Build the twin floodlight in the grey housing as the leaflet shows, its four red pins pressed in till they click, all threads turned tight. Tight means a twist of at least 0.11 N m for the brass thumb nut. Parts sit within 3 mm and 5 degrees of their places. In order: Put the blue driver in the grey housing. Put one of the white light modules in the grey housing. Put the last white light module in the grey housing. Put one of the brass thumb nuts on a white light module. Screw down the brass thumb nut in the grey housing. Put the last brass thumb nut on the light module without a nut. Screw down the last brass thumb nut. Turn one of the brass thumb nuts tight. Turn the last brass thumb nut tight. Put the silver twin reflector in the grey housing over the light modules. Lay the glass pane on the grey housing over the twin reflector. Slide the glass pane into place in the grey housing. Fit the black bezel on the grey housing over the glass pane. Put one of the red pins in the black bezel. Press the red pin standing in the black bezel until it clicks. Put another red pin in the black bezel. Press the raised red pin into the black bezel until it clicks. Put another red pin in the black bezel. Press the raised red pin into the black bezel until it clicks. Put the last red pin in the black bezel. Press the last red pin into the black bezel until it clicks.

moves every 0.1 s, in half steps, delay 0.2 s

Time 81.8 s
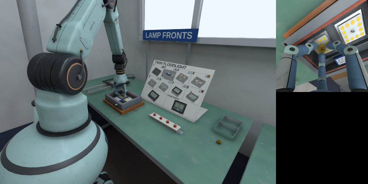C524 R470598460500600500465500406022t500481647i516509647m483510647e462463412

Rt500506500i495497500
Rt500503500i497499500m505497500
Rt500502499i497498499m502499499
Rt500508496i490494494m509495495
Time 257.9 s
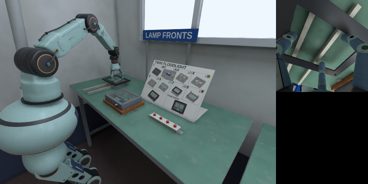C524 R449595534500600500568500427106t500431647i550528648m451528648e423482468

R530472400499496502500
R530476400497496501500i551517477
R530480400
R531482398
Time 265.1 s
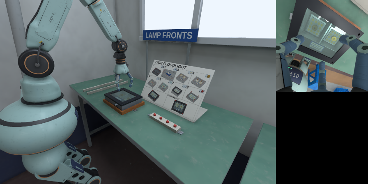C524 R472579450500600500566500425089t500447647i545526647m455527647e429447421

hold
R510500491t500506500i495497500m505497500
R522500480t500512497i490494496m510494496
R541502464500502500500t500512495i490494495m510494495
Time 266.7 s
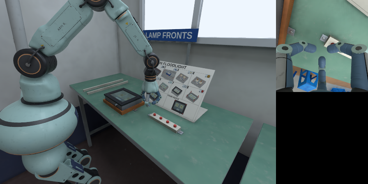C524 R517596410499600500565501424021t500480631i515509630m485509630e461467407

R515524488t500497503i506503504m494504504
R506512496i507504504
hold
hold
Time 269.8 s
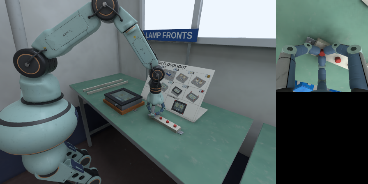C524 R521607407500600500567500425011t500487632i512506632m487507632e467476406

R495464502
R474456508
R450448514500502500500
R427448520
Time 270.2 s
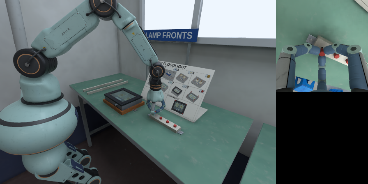C524 R520601407500600500567500425011t500487632i512506632m487507632e463470406

R410452525501502503500
R401462528501502503500
R399470527
R401480528
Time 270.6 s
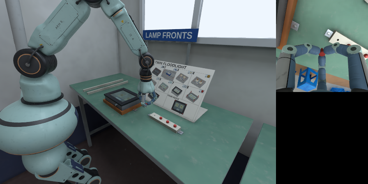C524 R504590412500600500566500424011t500487632i512506632m487507632e449457408

R402488528
R415500524499498502500
R434510518
R457516512
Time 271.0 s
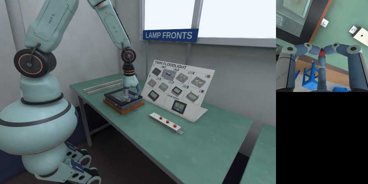C524 R484587417501600500565500424011t500487632i512506632m487507632e440450410

R479518505
R493512502500498500500i495499498
hold
hold
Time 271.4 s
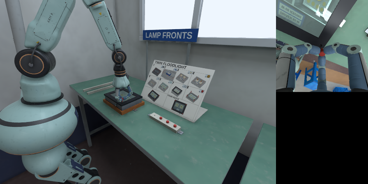C524 R474590420500600500566500425011t500487632i512506632m487507632e437449412

R500506500502502501500
R497512501
R497512501
R500510500
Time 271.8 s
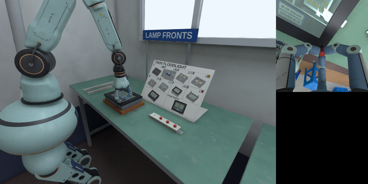C524 R474591420500600500566500425011t500487632i511506632m487507632e438450413

R500510500
R500510500
R500510500
R500510500
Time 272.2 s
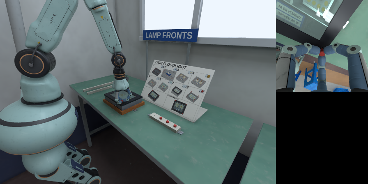C524 R474593420500600500566500425011t500487632i511506632m487507632e440451413

hold
hold
hold
R500502500t500508495i488494491m513493491
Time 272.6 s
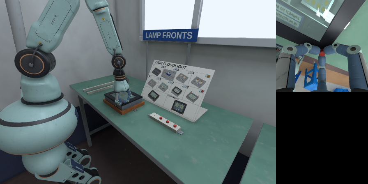C524 R474595420500600500566500425011t500487632i511506632m487507632e441452414

R500504500t500510494i486493490m514493490
Rt500503498i496498497m505497497
Rt500498500i501501500m498501500
Rt500495500i503502500m496502500
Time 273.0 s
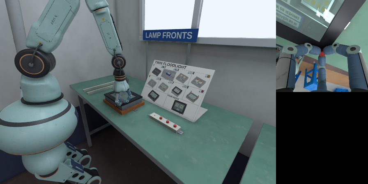C524 R474595420500600500566500425010t500488631i511506632m488507632e442452414

Rt500495500i504502500
hold
Ri503501500
Rt500499501
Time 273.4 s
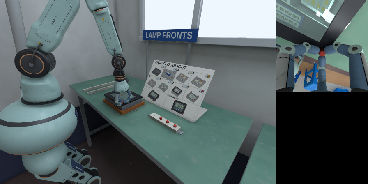C524 R474595420500600500566500425018t500483632i514508632m484509632e442452414

R500498500
R500490500m500500501
R500484500t500505500i496498500m504498500
R498486499m504498500
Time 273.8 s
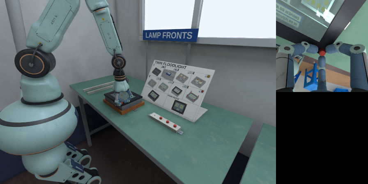C524 R474594420500600500566500425021t500482633i516509632m484509632e441451414

R500490500t500505500i496498500m504498500
Rt500504500i496498500m504498500
R500500500t500504500i496498500m504498500
R500506500t500504500i496498500m504498500
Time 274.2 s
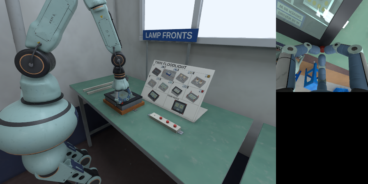C524 R474592420500600500566500425010t500488633i512506632m488507633e439450413

R500512500t500505500i496498500m504498500
R500518500t500505500i496498500m504498500
R500524500t500504501i496498501m504498501
R500534500499500502500t500503501
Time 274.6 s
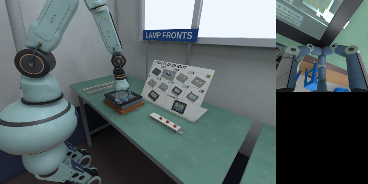C524 R474593420500600500566500425000t500493632i508504632m493505632e440451413

R500542500
R500544500
Rm503498502
Ri497498502
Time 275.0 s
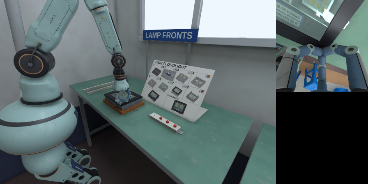C524 R474594420500600500566500425001t500493631i508505631m492505631e441451414

Rt500502502i501500502m498500502
hold
Rt500502499i495497498m504497498
R501536498t500510494i483490488m516489489
R501526498t500518486i475484475m525484476
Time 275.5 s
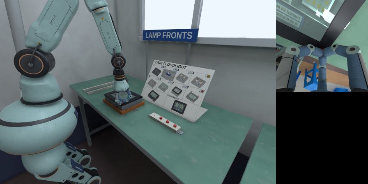C524 R473595420500600500566500425002t500494629i508506629m492506629e441452414

R500510500t500521484i473484472m525484473
R501490498t500513491i481489482m519489483
R508470496500504500500t500498500i497498497m503498497
R533464486500512500500t500486503i511506503m489506503
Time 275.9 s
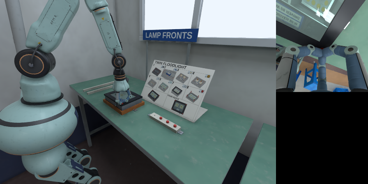C524 R474594420499600500566500425000t500494629i506503629m494504629e440451413

R558474476500518500500t500485503i512508503m488507503
R581490470500524500500t500489503m489506504
R593500466500528500500
R597506463500528500500
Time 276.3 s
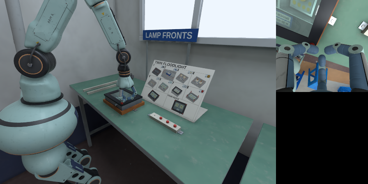C524 R483588417500600500558500419019t500481632i515508632m485509631e439450411

R595512462500526500500
R597518463500526500500
R594524464498524499500
R590530464499522497500
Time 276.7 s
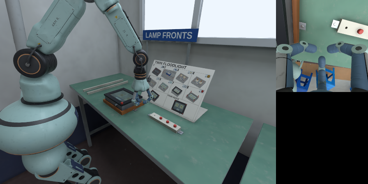C524 R503590408499600501540501408026t500479633i518511632m482510632e450457407

R584532467501520498500
R570534472501516498500
R552534479499512497500
R532528488499508497500
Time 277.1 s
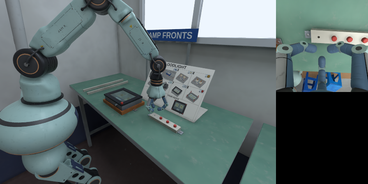C524 R524597400499600501523501403026t500479633i518511632m482510632e465472402

R517520495
R505512498
R501504498500500500500
hold
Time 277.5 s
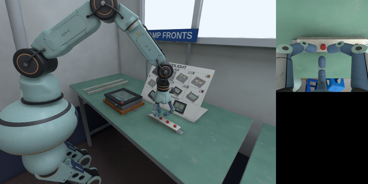C524 R529602398500600500520500402026t500479633i518511632m482510632e468477401

hold
R500510500
R500518500
R501522498499500497500
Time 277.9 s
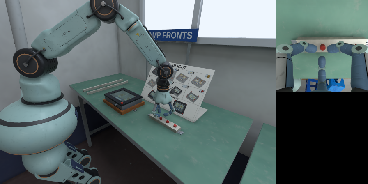C524 R529602398499600500520500402026t500479633i518511632m482510632e469477401

R501522498
R500518500
R500512500
R500506500
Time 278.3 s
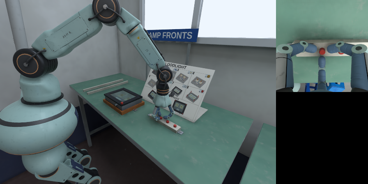C524 R529607398500600500520500402026t500479633i518511632m482510632e470480401

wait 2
Rt500505500i496497500m504498500
hold
Rt500505500
Rt500504500i496498500m504498500
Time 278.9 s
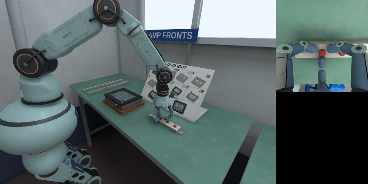C524 R529607398500600500520500402022t500481632i516510632m484509632e470480401

Ri496498500
Rt500503501m504498501
Rt500504500i501500500m499501500
Rt500500499i498499499m501499499
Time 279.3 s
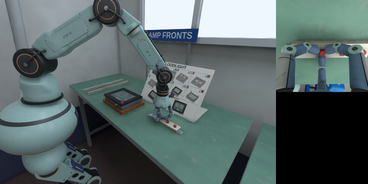C524 R529607398501600500520500402013t500486632i513507632m487507632e470480401

Rt500501498i495497497m504498497
Rm505497497
Rt500502499
hold
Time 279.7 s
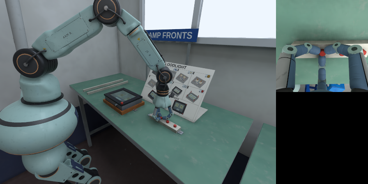C524 R529607398501600500520500402012t500487632i512507632m487507632e470480401

Rm504498498
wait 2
R500496500
R500488500
R500476500
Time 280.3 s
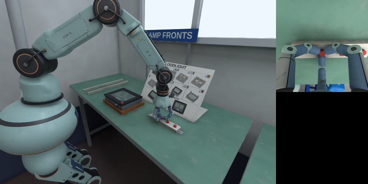C524 R529607398501600500520500402011t500487632i512506632m488507632e470480401

R499468504
R486462521
R471458538499502502500
R457456559499504502500
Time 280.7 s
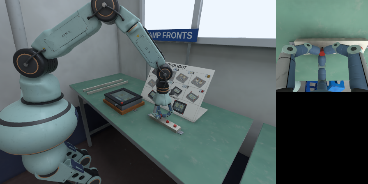C524 R529602399501600500520500402011t500487632i512506632m488507632e467475402

R446458572500504500500
R441464581
R441468581502502501500
R441470581
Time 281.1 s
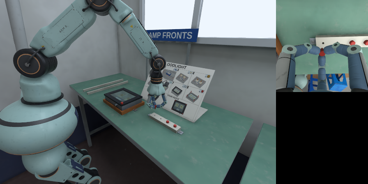C524 R519593412501600499518499402011t500487632i512506632m488507632e458465409

R438472582501502503500
R438476584
R437480586
R440482584
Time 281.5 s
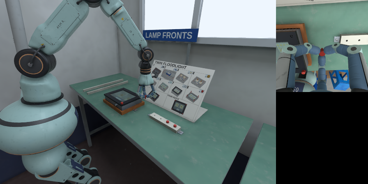C524 R506586430500600500516500401011t500487632i512506632m488507632e448458417

R440484584500498500500
R438488584i495499497
R437492586502498501500
R437498586501496503500
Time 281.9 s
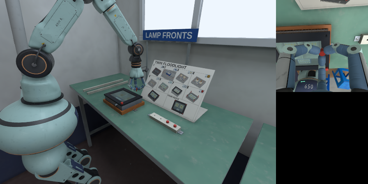C524 R492583449501600499517499401011t500487632i512506632m488507632e440454424

R438504584
R438510582502498501500
R442518577502498501500
R454526562
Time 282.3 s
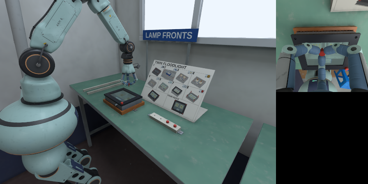C524 R481582465500600499519499402011t500487632i511507632m488507632e435454430

R469532544
R482530525
R492522510
R497512503
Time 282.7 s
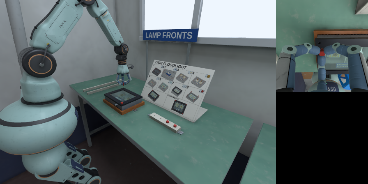C524 R470589480500600499520499402011t500487632i511507632m488507632e433459440

hold
hold
hold
R505502498
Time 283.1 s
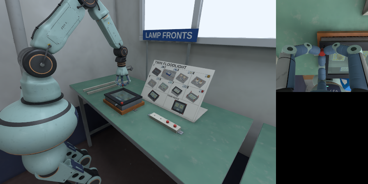C524 R469591480500600500520500402011t500487632i511507632m488507632e434459441

R508502496500498500500
R505504498
R503508499
R500510500
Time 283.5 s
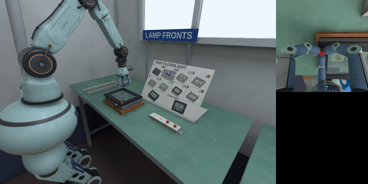C524 R470591480500600500520500402011t500487632i511507632m488507632e434460441

R500510500
R500510500
R500508500
R500506500
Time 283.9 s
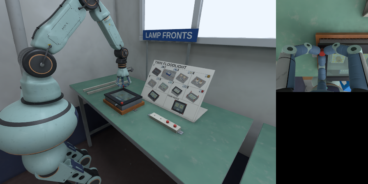C524 R470593480500600500520500402011t500487632i511507632m488507632e435461441

hold
hold
hold
R500502500t500509494i488493492m512494492
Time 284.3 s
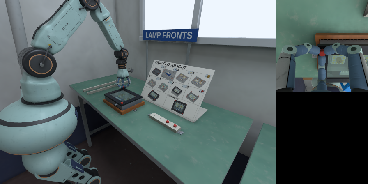C524 R470594480500600500520500402011t500487632i511507632m488507632e436462442

R500504500t500510493i487493490m514493490
Rt500503498i496498497m505498497
Rt500497501i501501500m498501500
Rt500495501i503502500m496502500
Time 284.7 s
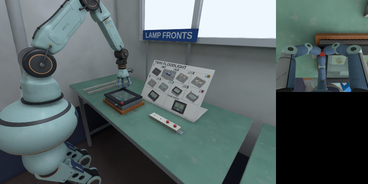C524 R471595480500600500520500402010t500488631i511507632m488507632e436462442

Ri503502500
Rt500497500
Ri502501500
Rm500501501
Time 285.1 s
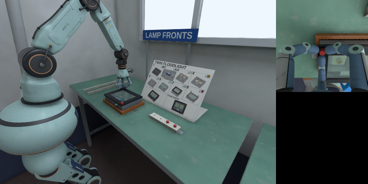C524 R470595480500600500520500402019t500483632i515509632m484508632e436462442

R500498500i501500501m500501501
R500490500t500499501i501500501
R502482501t500504501i496498501m504498501
R502484501m504497500
R500492500t500505500i495497500m504497500
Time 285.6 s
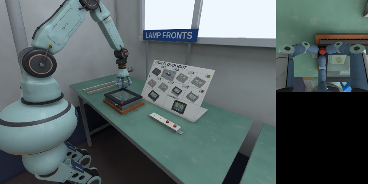C524 R471593480500600500520500402019t500483633i515509633m485509633e435461441

R500498500t500505500i495497500m505497500
Rt500505500i495497500m505497500
R500504500t500505500i495497500m505497500
R500510500t500505500i495497500m505497500
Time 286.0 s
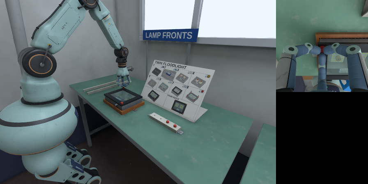C524 R471592480500600500520500402005t500490633i509505633m491505633e435460441

R500518500t500501499i499499499m501499499
R500524500t500503498i496497497m504498497
R500532500t500507495i490494493m510495493
R500538500t500517488i479487481m522488481
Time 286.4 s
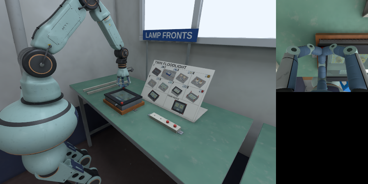C524 R471593480500600500520500402000t500492632i506504632m493504632e435461441

R499536497t500524479i471482466m528484467
Rt500524480i471482465m529484466
R498534499t500523480
hold
Rt500501503i498498503m502499503
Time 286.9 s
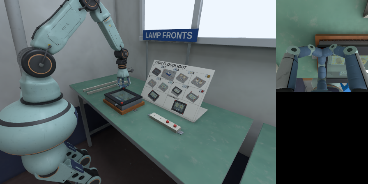C524 R471594480501600500520500402000t500495630i506504630m494503629e436462442

hold
R498532499
R498522499
R499508497t500491502i508504502m493505503
R500484494499502502500t500485503i516508502m485509503
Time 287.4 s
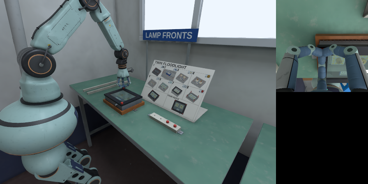C524 R471594480501600500520500402000t500494630i505504631m494503630e436462442

R507458488500504500500t500486502i514508501m486509502
R525446467502512501500t500492500i508504500m492505500
R543456441500522500500i501501500m499501499
R559472426500528500500m501499500
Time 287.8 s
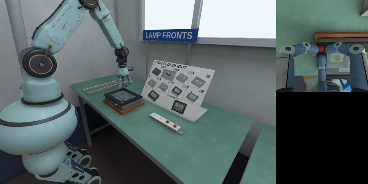C524 R472588478500600500518500402026t500480633i518511632m481511633e434457437

R565482415500530500500
R566492413500532500500
R566498411498534499500
R566504411498532499500
